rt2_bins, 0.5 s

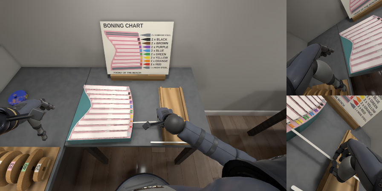R 407 -169 815, 0 0 -100, 100 -9 0, 0, tips 17 38 106, 19 55 108, 6 44 70, -10 41 62, -21 40 57. L 401 268 1033, 0 0 -100, -100 0 0, 96, tips 15 12 123, 21 -106 124, 4 -106 125, -13 -107 122, -28 -104 102. Base. Head -13 53. Camera 122 -16 1468, 58 -13 -80, -22 -98 0

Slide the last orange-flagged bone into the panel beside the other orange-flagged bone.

0 135 163 122 128 128 128 255 128 128 128 128 128 128 128 128 128 128 128 128 128 128 128 128 128 128 128 128 128 0 128 128 128 128 128 128 128 128 128 128 128 128 128 128 128 128 128 128 128 128
